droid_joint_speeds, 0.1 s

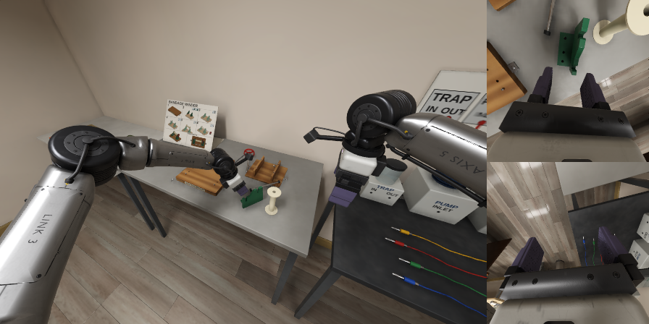R joints 113 12 -96 66 -69 97 -33, 592 -31 334, 1 1 -100, 100 -2 1, 94. L joints 116 39 -138 86 -63 38 -5, 650 282 121, 35 -24 -91, -57 -82 0, 50. Torso joints 306. Base. Head 29 37. Camera 236 42 609, 70 38 -60, 48 -88 0

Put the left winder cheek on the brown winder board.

[0.01, 0.00, 0.00, -0.01, 0.00, 0.01, 0.00, 0.00, -0.26, -0.17, 0.37, -0.30, -0.19, 0.20, 0.23, 0.47, -0.005, 0.000, 0.000, 0.00, 0.00, 0.00]
